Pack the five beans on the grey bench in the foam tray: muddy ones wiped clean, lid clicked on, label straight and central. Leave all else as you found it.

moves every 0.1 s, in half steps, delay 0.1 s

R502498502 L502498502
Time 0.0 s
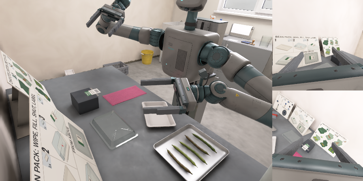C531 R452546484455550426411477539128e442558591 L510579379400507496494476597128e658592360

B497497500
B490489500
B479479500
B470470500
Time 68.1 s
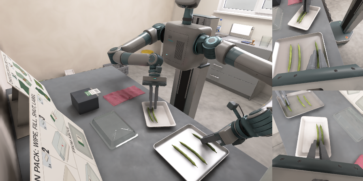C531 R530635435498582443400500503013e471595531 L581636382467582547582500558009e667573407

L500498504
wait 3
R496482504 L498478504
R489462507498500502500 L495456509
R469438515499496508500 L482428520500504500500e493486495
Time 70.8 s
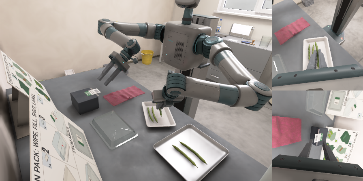C531 R458610458439564454449423462045e451554557 L537626427493582557599500513009e626584397

L500498502
L500504502
L500516502
L500528502
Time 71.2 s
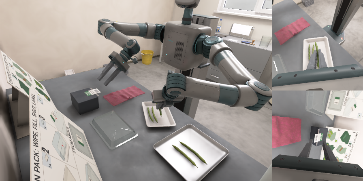C531 R458610458439564454449423462045e451554557 L537627427493582557599500513009e626584397

L500538502
L500538502
L500532502
L498522502
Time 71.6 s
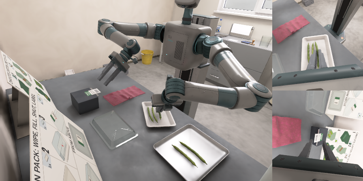C531 R458610458439564454449423462045e451554557 L537633427493582557599500513009e626587398

L494512503
L492504503
L494500503
L498498502498500500505
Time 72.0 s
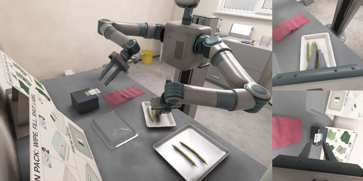C531 R458610458439564454449423462045e451554557 L536636427493582557599500513009e625587398

L500498502
hold
hold
hold
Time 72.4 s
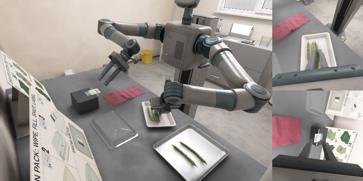C531 R458610458439564454449423462045e451554557 L536636427493582557599500513014e625587398

hold
L502478500
L504454496
L510422483500496500500
L519408468500490500500
L532418437500476500500
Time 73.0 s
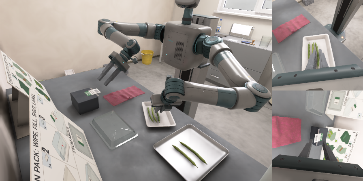C531 R458610458439564454449423462045e451554557 L537628425492582556599500514014e626584397

L547444407500466500514
L557470384500456500500
L562488375500454500500e586474512
L564496373500452500500
